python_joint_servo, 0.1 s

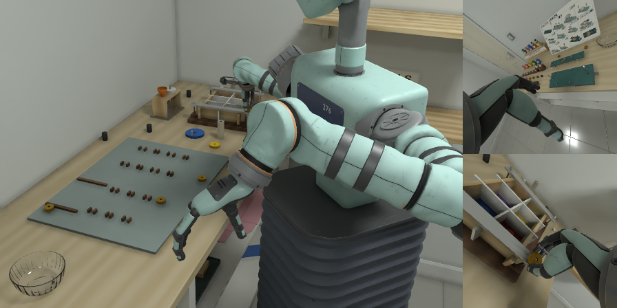R joints -39 26 67 105 60 -122 115, -80 -690 88, 3 4 -100, -70 -71 -5, 20, tips 13 22 104, 20 55 105, 5 55 105. L joints 71 88 -42 113 108 -94 74, 483 315 362, 0 0 -100, -100 0 0, 81, tips 13 10 103, 18 -89 104, 3 -90 105. Torso joints 294. Base. Camera 705 856 828, -37 -80 -48, -91 41 2
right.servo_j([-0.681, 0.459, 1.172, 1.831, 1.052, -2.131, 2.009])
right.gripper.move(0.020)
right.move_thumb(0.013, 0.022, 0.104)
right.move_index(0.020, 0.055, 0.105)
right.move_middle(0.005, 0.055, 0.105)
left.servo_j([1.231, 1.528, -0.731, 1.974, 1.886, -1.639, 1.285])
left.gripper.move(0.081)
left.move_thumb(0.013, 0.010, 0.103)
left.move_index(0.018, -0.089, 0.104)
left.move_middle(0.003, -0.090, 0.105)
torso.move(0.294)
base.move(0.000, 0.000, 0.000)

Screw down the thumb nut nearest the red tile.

right.servo_j([-0.577, 0.489, 1.205, 1.774, 1.094, -2.388, 2.253])
right.gripper.move(0.005)
right.move_thumb(0.015, 0.036, 0.100)
right.move_index(0.019, 0.048, 0.103)
right.move_middle(0.005, 0.049, 0.103)
left.servo_j([1.229, 1.529, -0.731, 1.974, 1.885, -1.636, 1.283])
